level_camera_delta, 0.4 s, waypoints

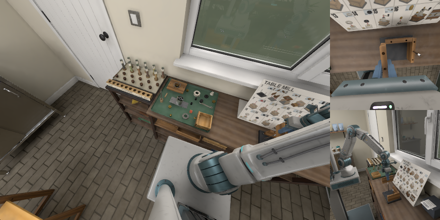R 659 592 200, 0 100 -1, 91 0 -40, 13. Base. Camera 755, 0 87 50, 100 0 0

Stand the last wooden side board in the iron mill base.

R498508501501500501487 B500500500
